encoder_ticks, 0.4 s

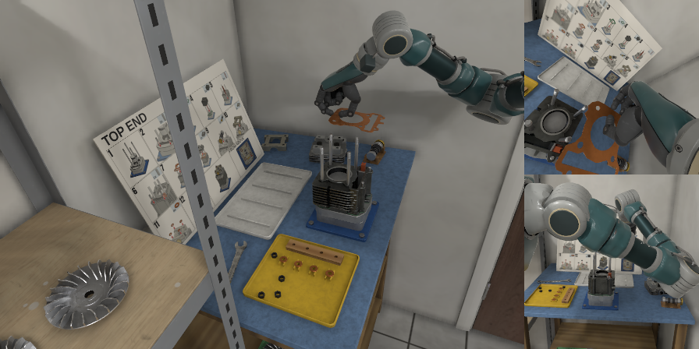R joints 20 56 0 126 50 -94 31, 479 -301 1036, 3 -1 -100, 100 -5 3, 5, tips 18 32 107, 18 59 108, 6 44 64, -10 43 57, -22 41 52. Torso joints 720. Base. Camera 252 490 1443, 41 -72 -57, -90 -43 -10
2275,2687,2044,3479,2614,982,2400,5,18,32,107,18,59,108,6,44,64,-10,43,57,-22,41,52,720,0,0,2048

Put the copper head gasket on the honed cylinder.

2284,2682,2030,3484,2607,976,2409,0,18,35,105,19,57,106,6,44,64,-10,42,57,-21,41,52,720,0,0,2048
